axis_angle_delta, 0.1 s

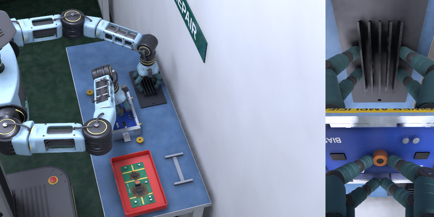R 483 -9 851, 33 1 -95, -2 100 1, 17, tips 18 -16 131, 19 17 131, -19 8 128, -19 -7 128. L 610 122 821, 0 0 -100, 100 1 0, 48, tips 19 32 131, 19 -33 132, -19 -32 131, -19 33 131. Base. Camera 254 -1244 2349, 19 61 -77, 96 -26 3

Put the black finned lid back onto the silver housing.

right position: 0.0 0.0 -0.1; gripper: 1.4; thumb: 0.0 0.0 0.0; index: 0.0 -0.1 0.0; middle: 0.0 0.0 0.0; ring: 0.0 0.0 0.0
left position: 0.0 0.0 0.0; gripper: 3.1; thumb: 0.0 -1.4 -0.4; index: 0.0 2.4 -0.6; middle: 0.0 2.4 -0.6; ring: 0.0 -2.4 -0.6
base: 0.0 0.0 0.0
